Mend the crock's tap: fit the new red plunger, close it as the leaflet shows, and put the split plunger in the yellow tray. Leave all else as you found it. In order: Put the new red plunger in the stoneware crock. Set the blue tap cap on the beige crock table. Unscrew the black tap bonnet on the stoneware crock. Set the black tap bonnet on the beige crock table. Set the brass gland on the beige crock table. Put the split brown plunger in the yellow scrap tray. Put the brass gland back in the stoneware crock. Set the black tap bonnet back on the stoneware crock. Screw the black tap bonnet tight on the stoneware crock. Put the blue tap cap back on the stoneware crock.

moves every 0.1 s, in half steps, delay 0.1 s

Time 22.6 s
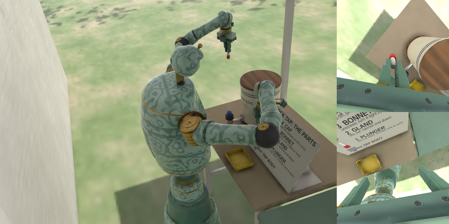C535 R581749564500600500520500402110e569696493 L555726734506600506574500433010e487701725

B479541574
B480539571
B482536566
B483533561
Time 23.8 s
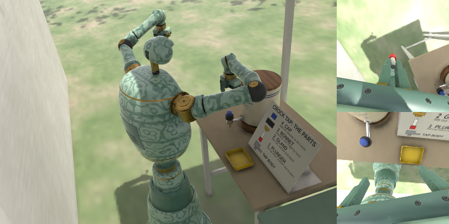C535 R556748629500600500556500417110e573696559 L467726776503600508594499466010e407701741

hold
hold
hold
hold
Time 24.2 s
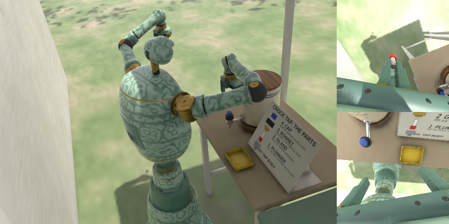C535 R556749629500600500556500417110e573696558 L467726776503600508594500466010e408701741

hold
hold
R499512511500504500460 L520520482500510500500
R499528525500508500460 L542544464500520500500
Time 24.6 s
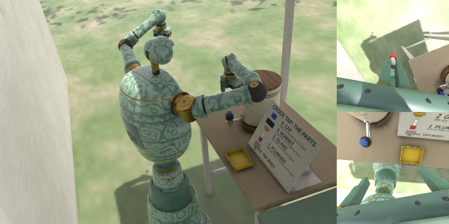C535 R556749629500600500556500417092e573697559 L469728774503600508593500464010e408702741

R502542537500510500462 L561562450500528500500
R503546543500512500500 L570570444500530500500
R502552545500514500500 L575574440500532500500
R501556548502514499500 L574576438499534498500
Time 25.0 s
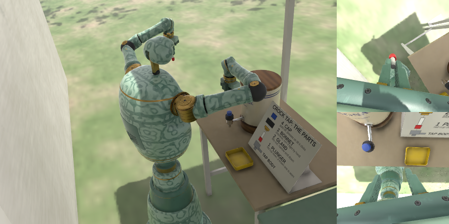C535 R557759638500600500548500412054e575702568 L482742763504600507584501446010e412706743

R502558551502514499500 L574576438499534498500
R500560552502516499500 L574576438499534498500
R502558551502518499500 L574576438499534498500
R502558551502518499500 L574576438499534498500
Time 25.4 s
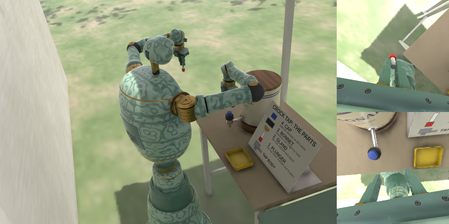C535 R557772648500600500538500407054e575710579 L498759751506600506568500427010e422711745

R502556551500514500500 L572576437499534498500
R500554552500510500500 L574576438501538498500
R501546548502506499500 L572578439501538498500
R501540541502504499500 L570580439500536500500
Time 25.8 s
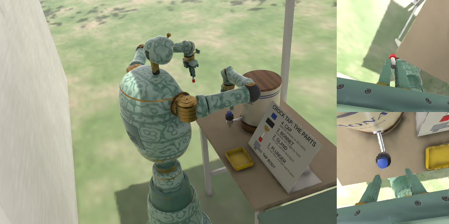C535 R558784659499600499530499405054e573717589 L513775738507600504547500412010e437718744

R502532531 L565578443500528500500
R501524525502502499500 L558574449501522498500
R500512515 L548562458501516498500
L537548467499514498500
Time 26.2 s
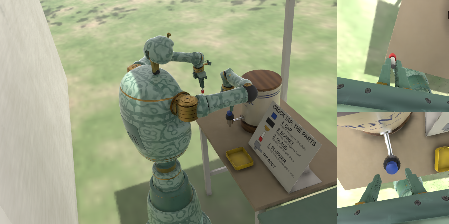C535 R558790664499600500529500404054e571720594 L525791728508600503532500405010e450727741

L520526482
hold
L500498500
hold
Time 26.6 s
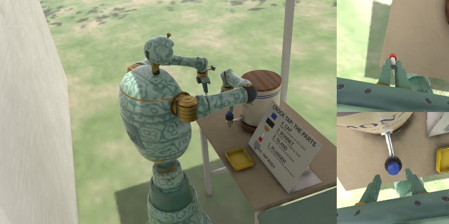C535 R558789664500600500529500404054e571720594 L527795725508600502529500404011e452729740

hold
hold
R499496498
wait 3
R500522500
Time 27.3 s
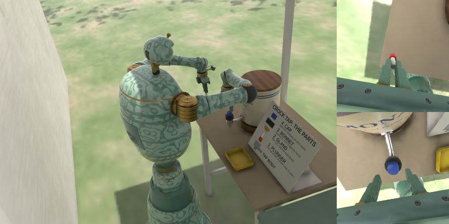C535 R558789664500600500529500404054e571720594 L527795725508600502529500404011e452729740

R502546499
R504554499
R504542499
R502522499
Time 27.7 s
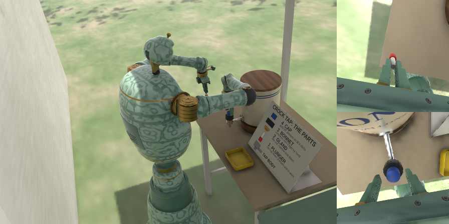C535 R559799664499600500529500404054e570726595 L527795725508600502529500404011e452729740

hold
hold
R499498498499500498463
hold
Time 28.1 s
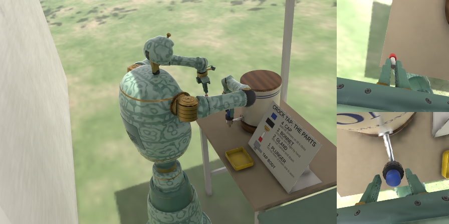C535 R559800664500600500529500404036e570726595 L527795725508600502529500404011e452729740

hold
hold
R498496501
R498486501
R499472498
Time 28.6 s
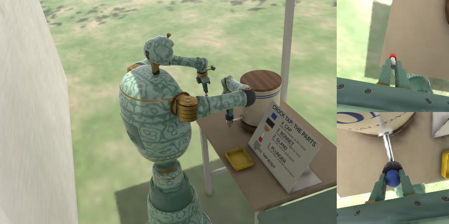C535 R559799664500600500529500404029e570726595 L527795725508600502529500404011e452729740

R499460496501500502500e504492493
R497452490e506486486
R484460465
R470474438
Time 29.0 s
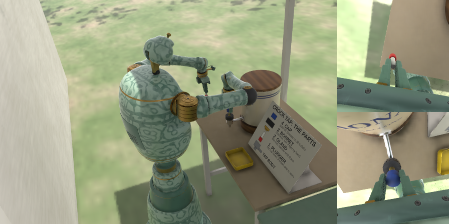C535 R558791661500600500529500404029e572722592 L527795726508600502529500404011e452729740

R462496415
R458516408
R463548419
R471574440498502501500
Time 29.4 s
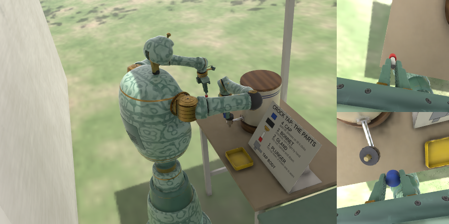C535 R550795644500600501529500404029e575724578 L527795725508600502529500404011e452729740

R482594465
R490602486
R497604497
R498598501
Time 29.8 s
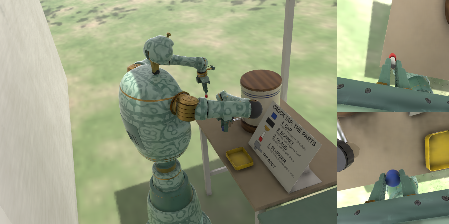C535 R548813640500600499528499404029e573732577 L527795725508600502529500404011e452729740

R500584500
R500568500
R500548500e485540500
R498532501502500499500
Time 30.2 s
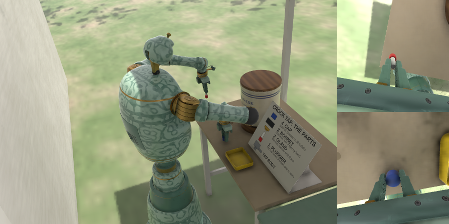C535 R548831640500600499528499404029e569745579 L527795725508600502529500404011e452729740

R498516501
hold
hold
hold
R500498500
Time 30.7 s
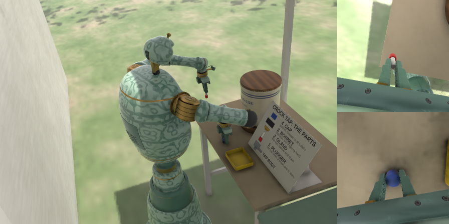C535 R548834640500600500528500404029e568747578 L527795725508600502529500404011e452729740

R500500500
R500502500
R499504498
R500498500
hold
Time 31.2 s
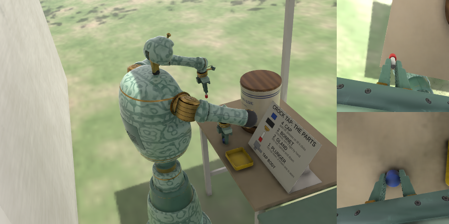C535 R548834640500600500528500404029e568747579 L527795725508600502529500404011e452729740

hold
hold
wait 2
R498498499500500500537
hold
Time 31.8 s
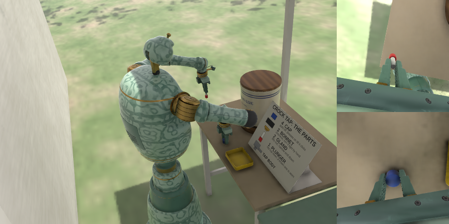C535 R548834640500600500528500404029e568747579 L527795725508600502529500404011e452729740

hold
hold
R500486500
R499456498
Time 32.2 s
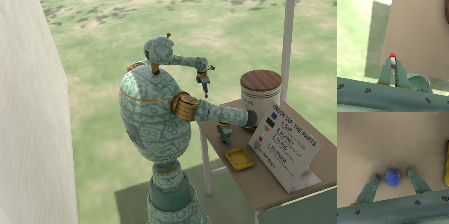C535 R548834640500600500528500404066e568746578 L527795725508600502529500404011e452729740

R501424498500510500500
R499402498500532500500
R500392500500552500500
R500386500498564501500
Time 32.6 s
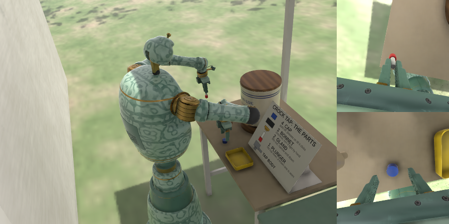C535 R548818640500600501514501401066e572737575 L527795725508600502529500404011e452729740

R504388505498570501500
R510394520498580501500
R516410535498588501500
R522434548498594501500e496498532
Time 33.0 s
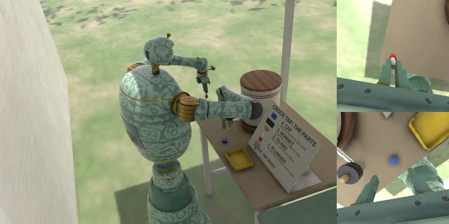C535 R549796643500600501462501407066e574730576 L527795725508600502529500404011e452729740

R524456556500594500500
R528472563500594500500
R528486565499594498500
R525502562499592498500
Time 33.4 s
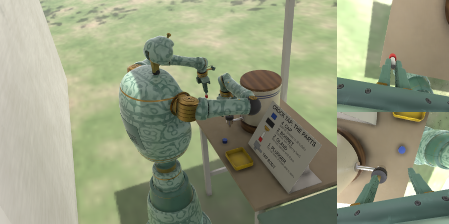C535 R554788653500600500417500444066e573730583 L527795725508600502529500404011e452729740

R520522550500584500500
R515544533502568499500
R509562516501554498500
R502566506501540498500
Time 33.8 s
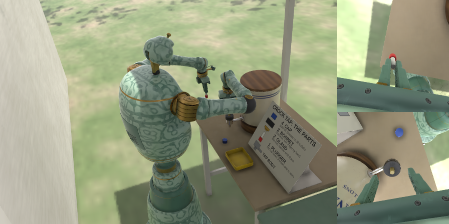C535 R558794664499600500400499506066e568738592 L527795725508600502529500404011e452729740

R498558501502526499500e487536499
R499548498
R499534498
R500518500
